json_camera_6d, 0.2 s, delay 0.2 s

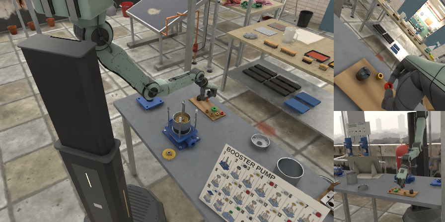R 270 -77 1609, 6 83 56, 77 -40 51, 6, tips 22 38 128, 24 72 130, 8 53 76, -13 50 69. Base. Camera 1049, 0 -76 -65
{"arm": {"position": [0.270, -0.077, 1.609], "rotation": [-0.640, -0.399, 0.657, 0.766, -0.396, 0.506], "gripper": 0.006, "thumb": [0.022, 0.038, 0.128], "index": [0.024, 0.072, 0.130], "middle": [0.008, 0.053, 0.076], "ring": [-0.013, 0.050, 0.069]}, "base": [0.000, 0.000, 0.000]}

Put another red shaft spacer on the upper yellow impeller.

{"arm": {"position": [0.206, -0.120, 1.570], "rotation": [-0.775, -0.308, 0.552, 0.627, -0.480, 0.613], "gripper": 0.000, "thumb": [0.023, 0.043, 0.126], "index": [0.025, 0.067, 0.128], "middle": [0.008, 0.054, 0.076], "ring": [-0.013, 0.051, 0.068]}, "base": [0.000, 0.000, 0.000]}
